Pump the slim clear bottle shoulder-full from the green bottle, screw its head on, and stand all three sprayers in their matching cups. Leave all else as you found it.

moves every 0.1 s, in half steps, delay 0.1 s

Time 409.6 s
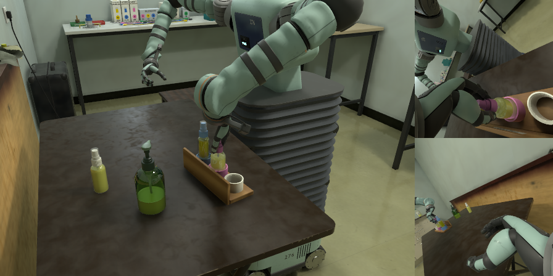C526 R448596581567535434428504430051t513507604i518571605m503571606e465523657 L505597439477597510468502405017t512479605i521447606m506452605e564513424

Lt500502500i500497500m500497500
Lt500505500i500494500m500492500
Lt501509500i500490500m500484500
Lt501510500i500488500m500483500
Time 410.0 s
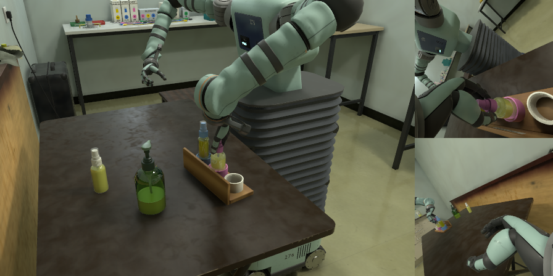C526 R448596581567535434428504430051t513507604i518571605m503571606e465523657 L505597439477597510468502405025t512482605i521443605m506447605e564514424

Lt501506500
hold
Li499498500
hold
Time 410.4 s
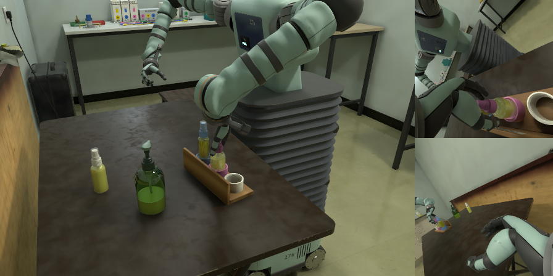C526 R448596581566535434428504430051t513507604i518571605m503571606e465523657 L505597439477597510468502405045t513490605i521432605m506432605e564514424

hold
hold
hold
L501494502
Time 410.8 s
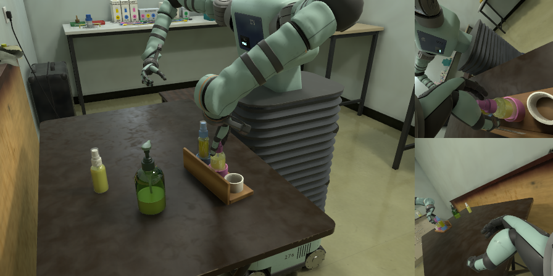C526 R448596581567535434428504430051t513507604i518571605m503571606e465523657 L505597439477597510468502405045t513490605i520432606m506432605e564514424

L501480502
L498462501500498500500
L484446499498494501500
L469440497500486503500
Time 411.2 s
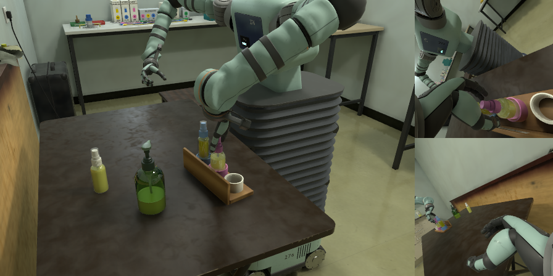C526 R448596581567535434428504430051t513507604i518571605m503571606e465523657 L504592439477597509469502405045t513490605i520432606m506432605e566512425

L445454495501476504500
L424472492499466506500
L407484489497458507500
L398492491497454507500e446502503
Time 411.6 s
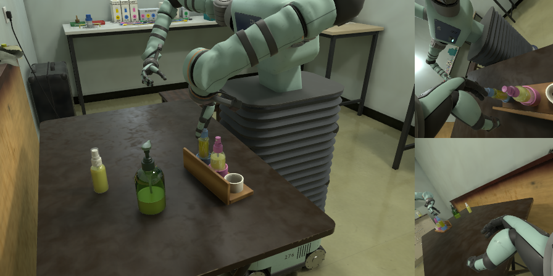C526 R448596581566535434428504430051t513507604i518571605m503571606e465523657 L493584437474596504485501401045t513490605i520432606m506432605e563511425

L395496490497454510500e441500507
L394494489495452511500
L395496490497452510500
L394496491497452510500
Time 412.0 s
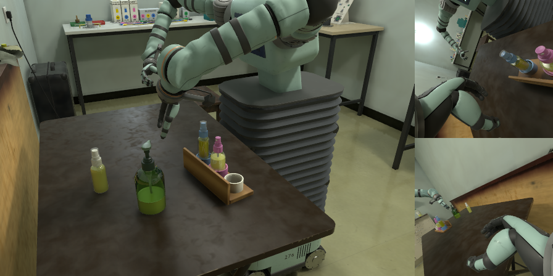C526 R448596581567535434428504430051t513507604i518571605m503571606e465523658 L467583434469595491525499403045t513490605i520432606m506432605e548511427

L394496491497452510500
L395496490497454510500
L407506489496458508500
L424514492496464508500
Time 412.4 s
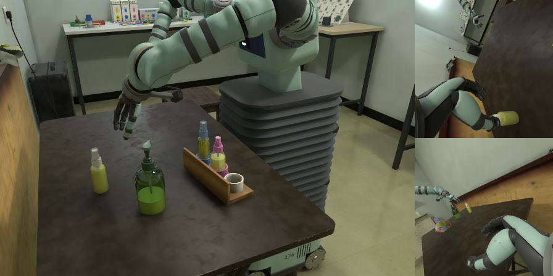C526 R448596581567535434428504430051t513507604i518571605m503571606e465523658 L443582431470593479556499417045t513490605i520432606m506432605e533513431

L453524496497478507500
L482528498498490504500
L497518500
L503506500
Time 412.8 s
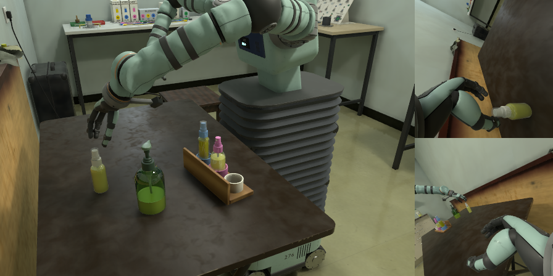C526 R448596581567535434428504430051t513507604i518571605m503571606e465523658 L434588430471592473567500426045t513490605i520432606m506432605e527516433

hold
hold
hold
hold
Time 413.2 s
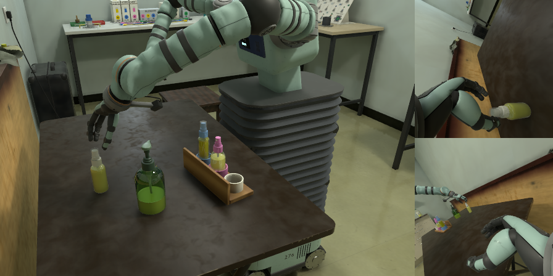C526 R448596581566535434428504430051t513507604i518571605m503571606e465523658 L434588430470592473567500426045t513490605i520432606m506432605e527516433

L504496499
hold
hold
L503498500
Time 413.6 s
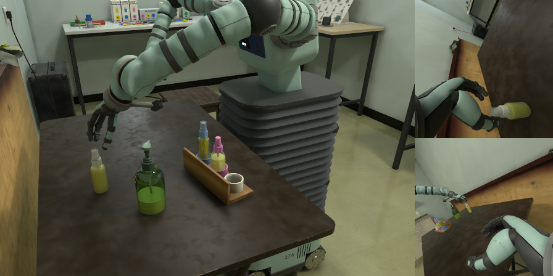C526 R448596581567535434428504430051t513507604i518571605m503571606e465523658 L435588430470592473567500426045t513490605i520432606m506432605e527516433

hold
hold
L498512497t500499500m500501500
L495528493t500494499i500503499m500503499
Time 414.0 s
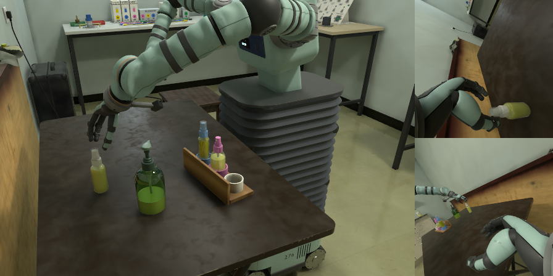C526 R448596581567535434428504430051t513507604i518571605m503571606e465523658 L434589430470592473567500426045t513490605i520432606m506432605e527518433

L493538490t500498500i500502500m500502500
L491538491t500497500m500502500
L495530493t500494499i500503500m500504500
L498518497t500496500i500505500m500505500
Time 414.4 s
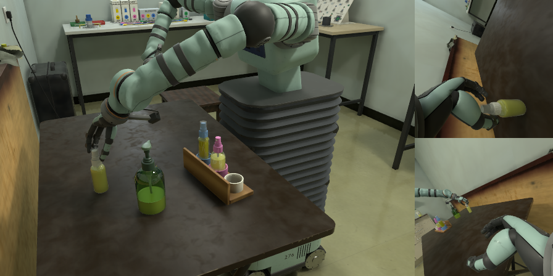C526 R448596581567535434428504430051t513507604i518571605m503571606e465523658 L432597428470592473567500426040t513487605i520434605m506434605e524525434

L500506497t500496500m500505500
Lt500497500i500505500m500505500
Lt500496500i500505500m500505500
Lt499496500i500505500m500505500
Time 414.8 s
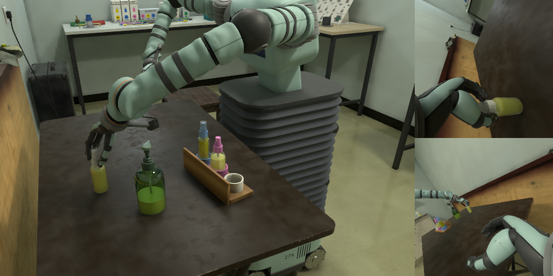C526 R448596581566535434428504430051t513507604i518571605m503571606e465523658 L432599427470592473567500426029t513482604i520440605m506440605e523526434

Lt499496500i500505500m500505500
Lt500496500i500505500m500505500
Lt500496500i500505500m500505500
Lt500501500i500505500m499500500
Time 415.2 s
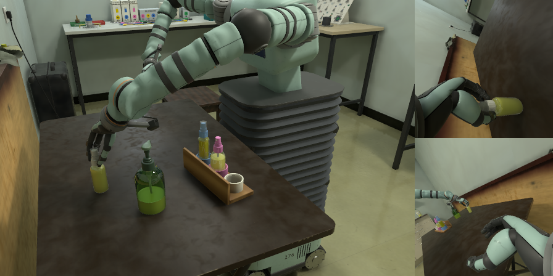C526 R448596581567535434428504430051t513507604i518571605m503571606e465523658 L432599427470592473567500426020t513478605i520445605m506446605e523526434

Lt500497499i500501499m500501499
Lt501492498i500502499m500503499
L503498500t501487497i499503499m500505498
Lt501491498m500504499
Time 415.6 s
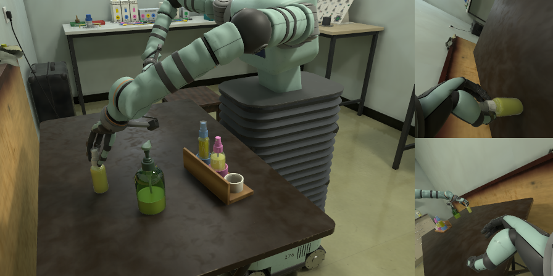C526 R448596581567535434428504430051t513507604i518571605m503571606e465523658 L432599427470592473567500426019t513478604i520446605m506447605e523526434

Lt501491498m499505498
Li500505498
L503494500
L503478500t501491498
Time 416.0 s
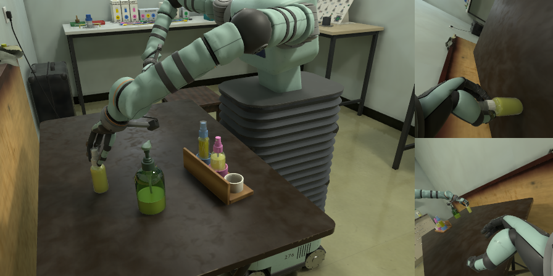C526 R448596581567535434428504430051t513507604i518571605m503571606e465523658 L432599427470592473567500426018t513477604i520446605m505447605e523526434

L503456500500502500500t501490498
L508428501500506500500
L517406500500512500500t501489497i499505499
L526396499500520500500t501488497m500505498
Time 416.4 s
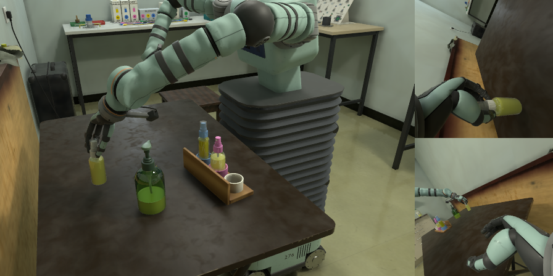C526 R448596581567535434428504430051t513507604i518571605m503571606e465523658 L433588427469592474565500424017t513477605i520447605m505447605e527517433

L533394499502526499500i499506499m500506498
L540400498500532497500
L548410496499534498500
L563426495502534499500
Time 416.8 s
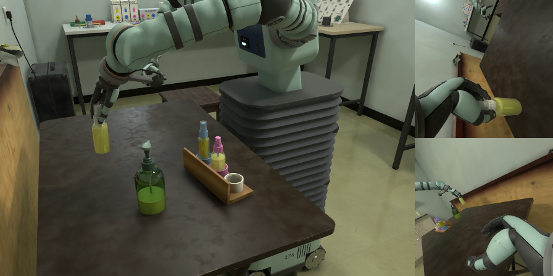C526 R448596581567535434428504430051t513507604i518571605m503571606e465523658 L440567427465592480548499412017t513476604i520446605m505447605e534509432

L575444496502534499500e540476491
L590462496500534497500
L601480495500534497500
L609492495502536499500
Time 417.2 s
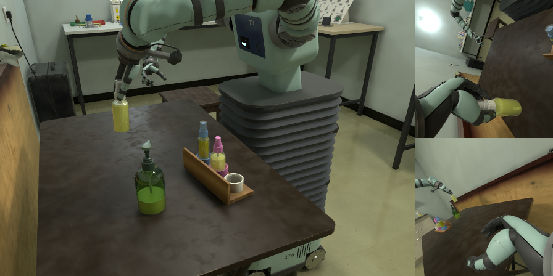C526 R448596581567535434428504430051t513507604i518571605m503571606e465523658 L457556426462592490524499403017t513476604i520447605m505447605e548504429

L613496494500536497500
L613496494500534497500
L611498495500534497500
L610500494500536497500
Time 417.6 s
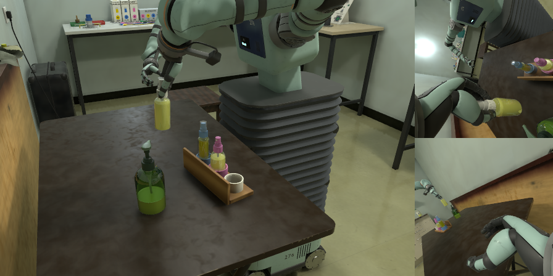C526 R448596581567535434428504430051t513507604i518571605m503571606e465523658 L481556425461592500499499400017t513476604i520447605m505447605e565505426

L607504493500536497500
L597518495500534497500
L584538497502534496500
L567562497502536496500
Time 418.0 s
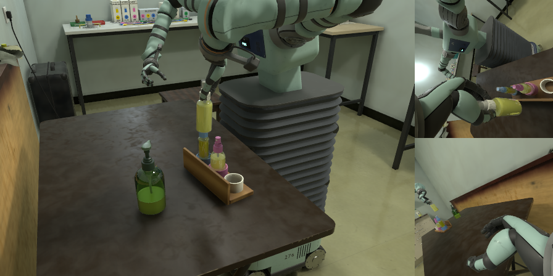C526 R448596581566535434428504430051t513507604i518571605m503571606e465523657 L503559424463592509473499404017t513476604i520447605m505447605e577508427

L551580496500534497500e488504496
L538590498499530498500
L529586499499526498500
L520570501499516498500
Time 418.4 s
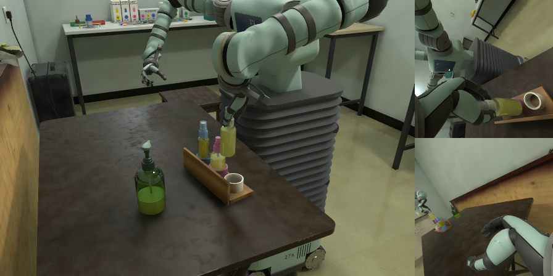C526 R448596581566535434428504430051t513507604i518571605m503571606e465523657 L513578424468593518450500413017t513476604i520447605m505447605e573510425

L510546500
L504520502500502500500
L501504502
hold
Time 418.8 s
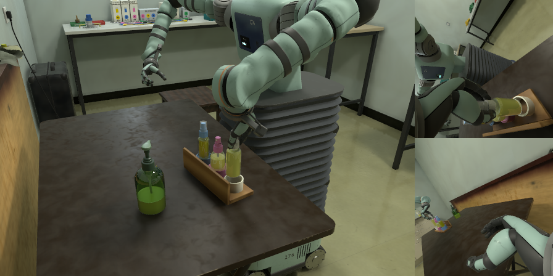C526 R448596581566535434428504430051t513507604i518571605m503571606e465523657 L515587424469593521446501416017t513476604i520447605m505447605e571512425

hold
hold
hold
hold
